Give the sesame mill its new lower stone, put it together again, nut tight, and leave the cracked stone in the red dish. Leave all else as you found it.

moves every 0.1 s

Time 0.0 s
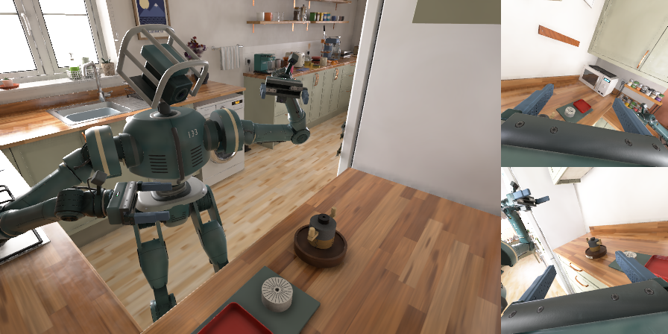C528 R451599393598507519519504402110e329624398 L525550444494508400401488505110e553608532

hold
R500498500 L500498500
R500491500e500491500 L500491500e500491500
R500483500e500482500 L500483500e500483500
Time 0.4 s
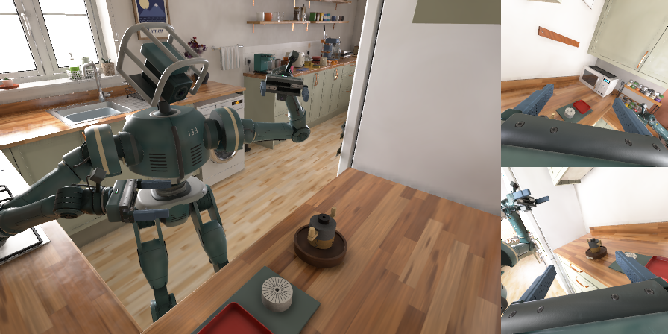C528 R451596393598507519519504402110e330622398 L525547444494508400401488505110e553606533

R500477500e500478499 L500477500e500476501
R500476500e501479498 L500477500e500475502
R500478500e501480499 L500478500e500478501
R500480500e500480500 L500479500e500480500
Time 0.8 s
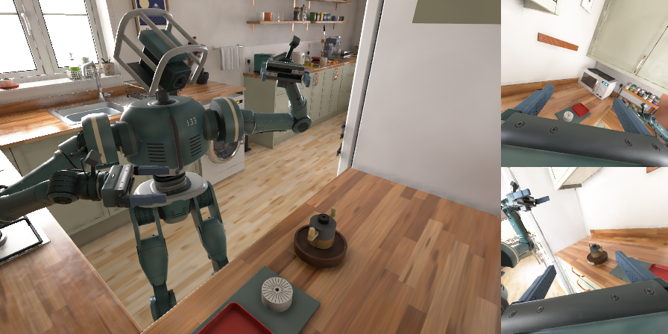C528 R451586393598507519519504402110e330613397 L525537444494508401401488505110e553595533

R500481500e500481501 L500481500e500482499
R500483500e499481502 L500483500e500484498
R500488500e499484502 L500488500e500490497
hold
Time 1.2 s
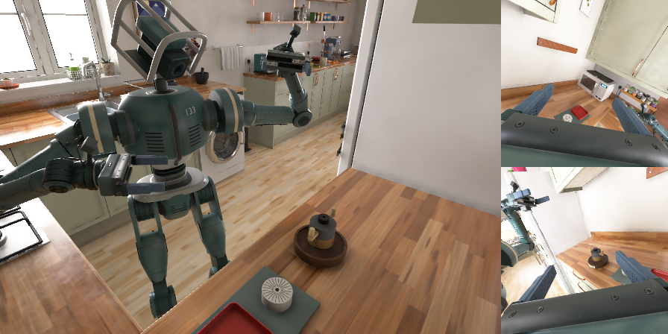C528 R451580393598507519519504402110e329605398 L525530444494508400401488505110e553589532

hold
hold
hold
hold
B501500502
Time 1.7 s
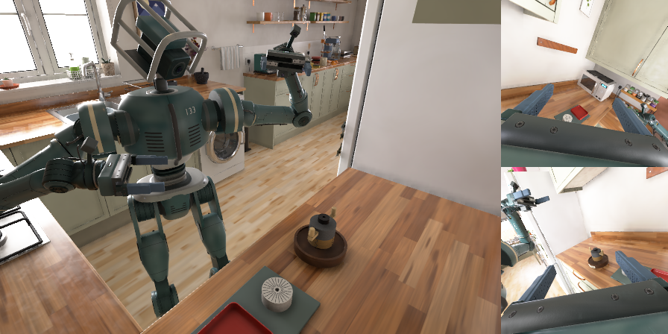C528 R451580393598507519519504402110e329605398 L525531444494508400401488505110e553589532

B507503512
B517507528
B527511545
R503501499 B534513557
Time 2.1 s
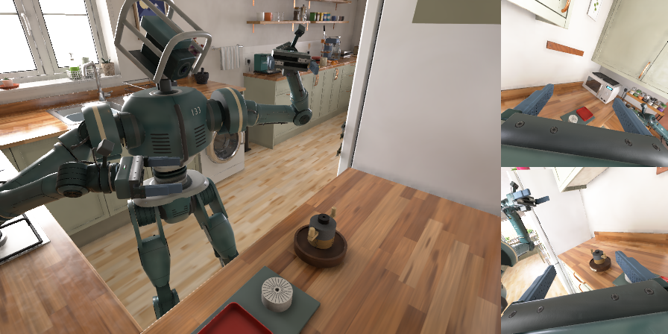C528 R464580391596507527527504404110e342605386 L533530447502508400401488497110e554588538

B538515564
B539516565
B536515561
B530513551
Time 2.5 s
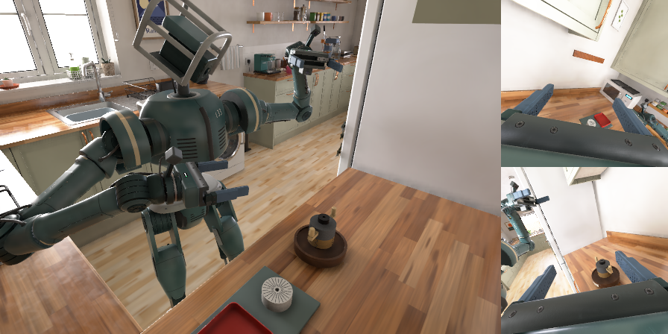C528 R496580389589507545545504411110e378605361 L554531458521508403403488478110e556588551

B522509537
B511504520
hold
hold
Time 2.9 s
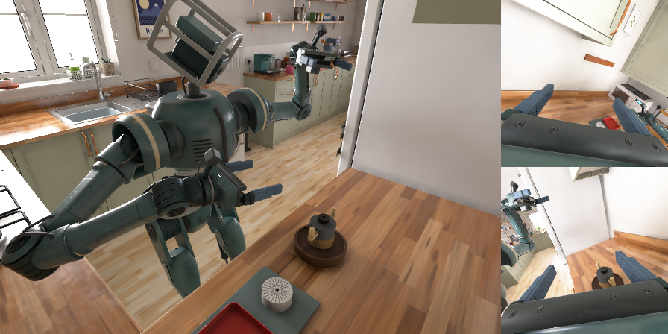C528 R509580391585507552552504414110e392605353 L561531463528508404405488471110e556589556

hold
hold
hold
hold
hold
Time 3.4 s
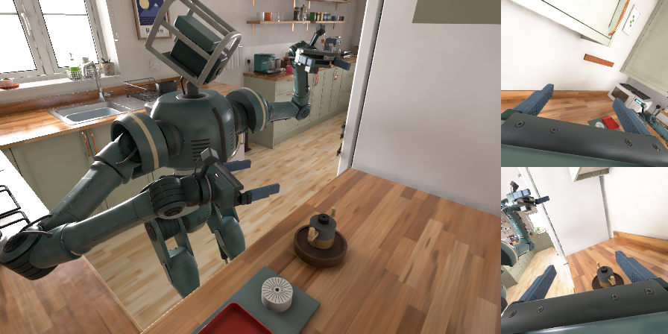C528 R508580391586507551551504414110e392605354 L560530463528508404405488471110e556588556

Le503501496
Le507504491
Le508504489
Le509505488
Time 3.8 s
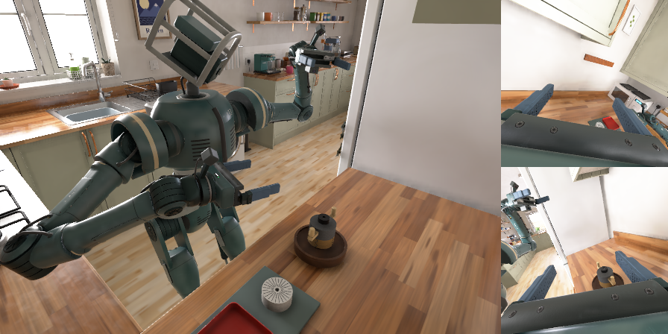C528 R508580391586507551551504414110e392605354 L560530463528508404405488471110e559590553

Le510506486
Le511507484
Le511505482
Le512506480
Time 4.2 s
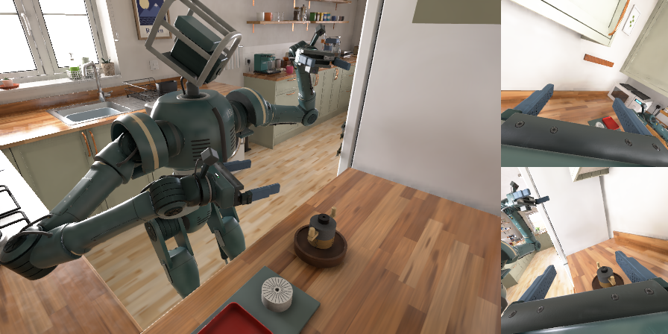C528 R508580391586507551551504414110e392605354 L560530463528508404405488471110e563592546

R500501499 L500502499501500500460e511505480
R501502497500502502500 L500506495503501500460e506502489
R502505494500505505500 L498513489507503500460e501498500
R502509490500509509500 L497523482512505499460e498492506
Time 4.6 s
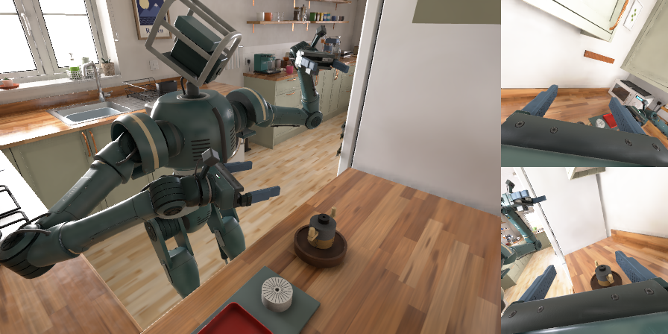C528 R508581389587510548548506412110e391602353 L560533460526513404404490473092e566593541

R503512486500512511500 L496529476516506499465e499487508
R503513484500514512500 L496532473517506499500
R503513484500514513500 L497533474517506499500
R503513484500514513500 L496534475518507499500
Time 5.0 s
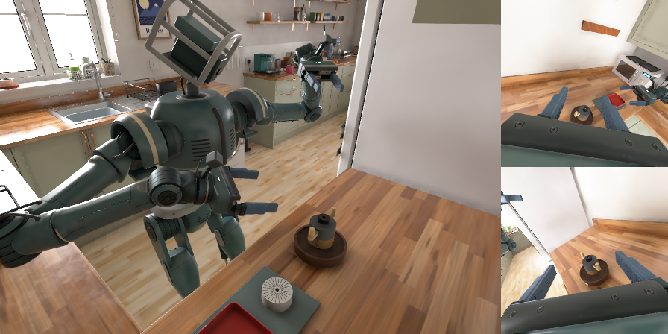C528 R510587383591526531528512405110e389593351 L558547449518536408402498480056e566586543

R503514483500514513500 L496533474518507499500
R503514483500514513500 L496533473518507499500
R502513483500514513500 L496534474518507499500
R502513484500514512500 L497533475518507499500
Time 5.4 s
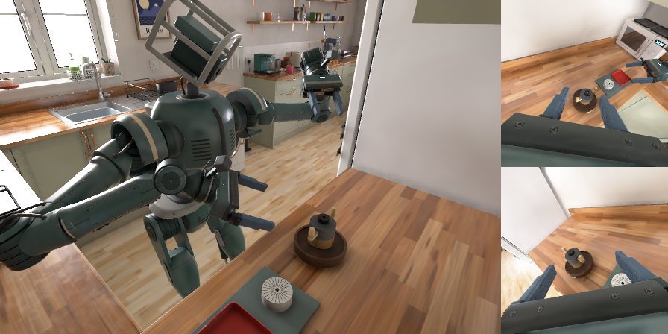C528 R511593375589544511505516401110e394593349 L556562438509560420400503491057e573584529

R501514485500514512500 L497533476518507498500
R501514485501514513500 L496533476518506498500
R501513484501514513500 L496532476517506499500
R501513484500513513500 L497532476517507499500
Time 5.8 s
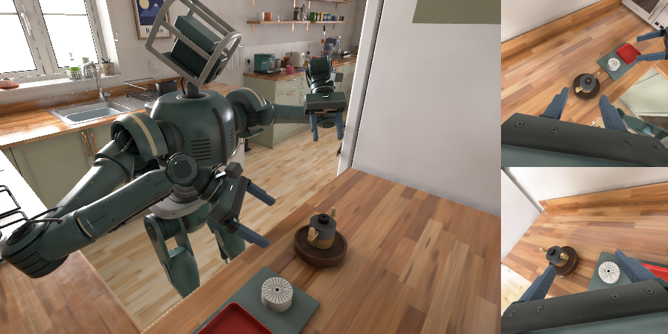C528 R511599368580560493481515403110e403595346 L554576427504579439400507503057e576583512

R500513485500513513500 L497532476518507499500e502495465
R500513485500514513500 L497531476518506499500e501488470
R500513485500514513500 L497530477517506499500e499484471
R499512486499513512500 L497531478517507499500e498486470
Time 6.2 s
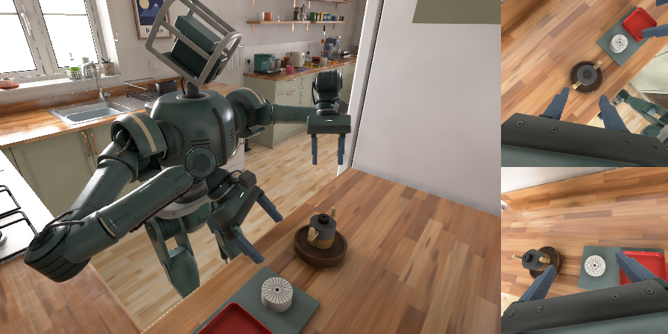C528 R511604362563574479459509409110e415595344 L553590417500593462401506515057e576579497

R499511487499512512500 L497531477517507498500
R499510489500510510500e515499498 L497529477517507498500e493483466
R500507491500508508500 L498527479516506499500e491480467
R499505494500506505500 L499523483513505499500e491487472
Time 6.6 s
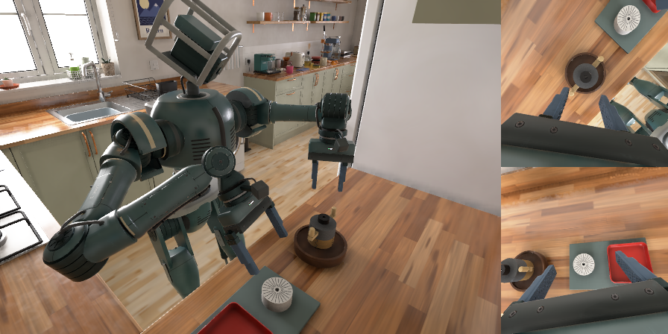C528 R511608357548583469444502417110e423594344 L552603407499599488404503526057e573572482

R500503497500504503500 L499518486510504499500e491490476
L499511490507503499500
L499507495504501500500
L500503498
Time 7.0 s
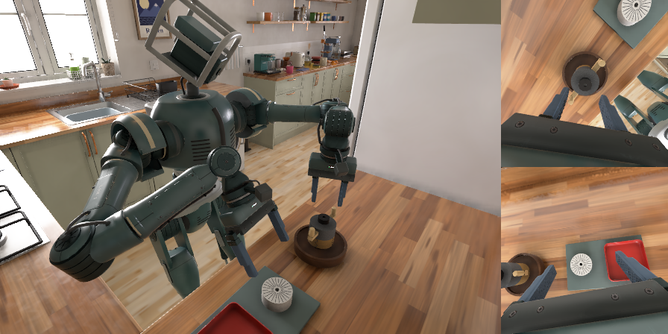C528 R511609356544584468441500419110e425594344 L551609403500600500405500531057e570570474

L500501500500500500500
hold
hold
L500504499500501500488
